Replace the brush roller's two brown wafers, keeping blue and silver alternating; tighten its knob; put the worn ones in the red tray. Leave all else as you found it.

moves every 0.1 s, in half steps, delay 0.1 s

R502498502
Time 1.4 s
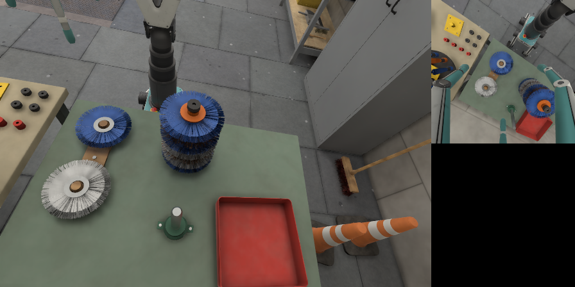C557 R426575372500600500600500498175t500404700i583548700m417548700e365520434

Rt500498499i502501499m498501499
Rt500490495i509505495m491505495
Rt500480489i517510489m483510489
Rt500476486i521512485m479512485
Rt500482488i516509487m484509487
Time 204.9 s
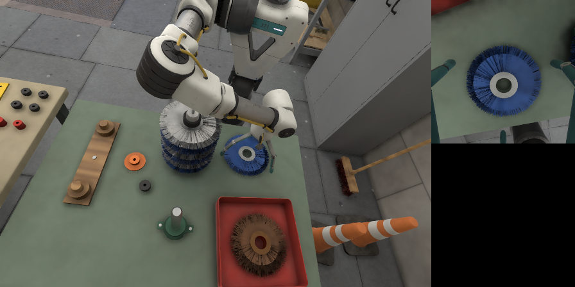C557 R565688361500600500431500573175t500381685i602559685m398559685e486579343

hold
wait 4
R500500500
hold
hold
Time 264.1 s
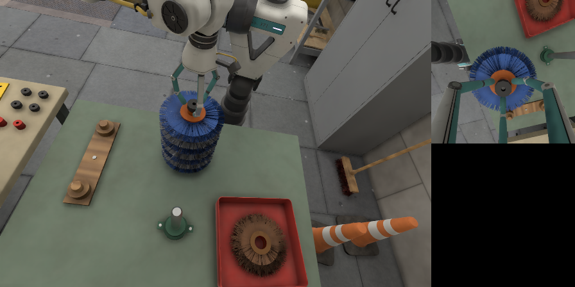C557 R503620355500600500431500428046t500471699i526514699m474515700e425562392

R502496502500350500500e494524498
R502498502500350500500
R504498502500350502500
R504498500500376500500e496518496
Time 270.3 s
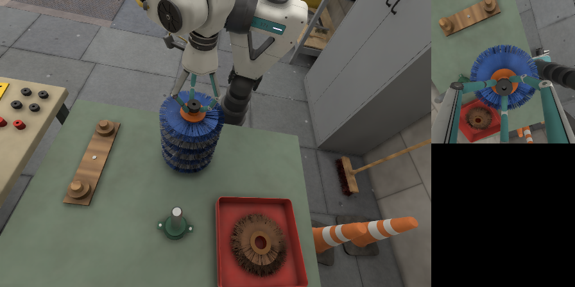C557 R503620355500600500582500557037t500476698i527508699m483514699e427547400

R504478502t500487501i507508500m485506500
R504460502t500481501i510512500m482508501
R504440506t500481501i512512500m482508501
R505428514t500483500i514511500m484508500e501478522
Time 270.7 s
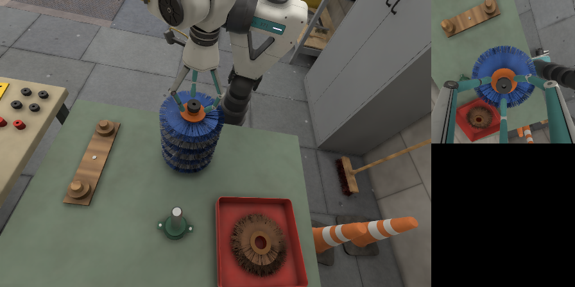C557 R503616355500600500582500557066t500459699i535518700m467520699e427546400

R504422530t500484500i515510500m485508500e500476530
R508422546t500483500i515510500m484509500e496478538
R507428560t500483500i515510500m484509500e494482542
R509436565t500483500i515509500m484509500
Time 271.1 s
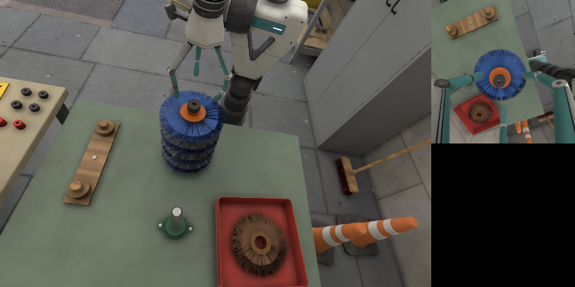C557 R504604360500600499582500557111t500437699i554531700m447531700e428541404

R507448558
R508460548
R505476528
hold
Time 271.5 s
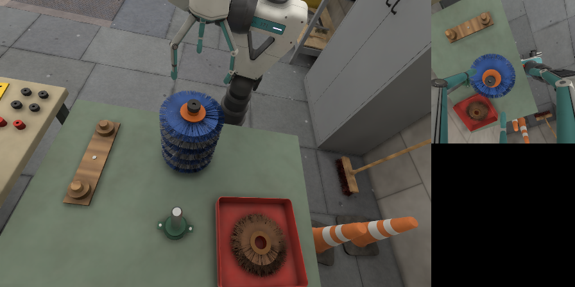C557 R505596369500600499582501557139t500424699i566538700m434538700e428538409

R504494506
hold
hold
hold
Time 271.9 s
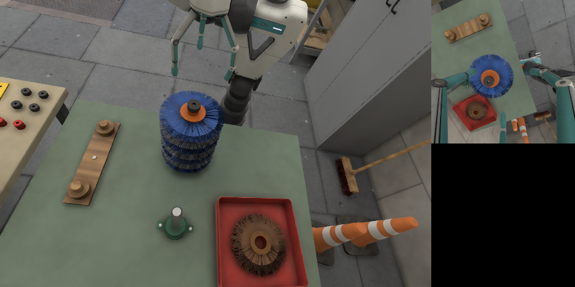C557 R505595370500600500582500557140t500423699i566538700m434538700e428538410

hold
hold
hold
hold
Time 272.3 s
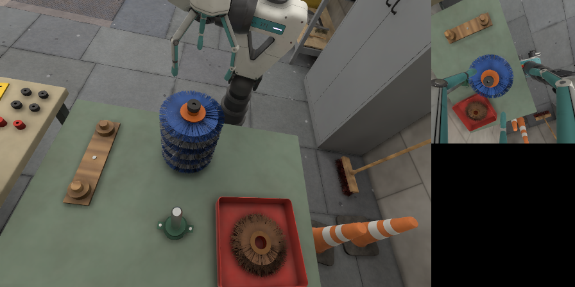C557 R505595370500600500582500557140t500423699i566538700m434538700e428538410

hold
hold
hold
hold
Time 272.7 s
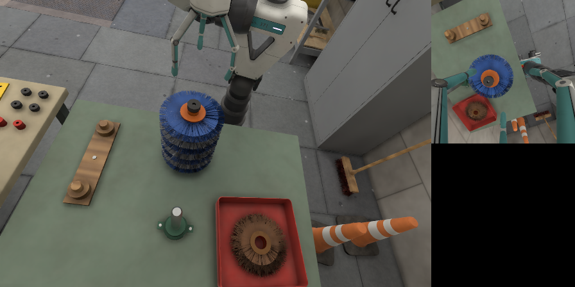C557 R505595370500600500582500557140t500423699i566538700m434538700e428538410

done
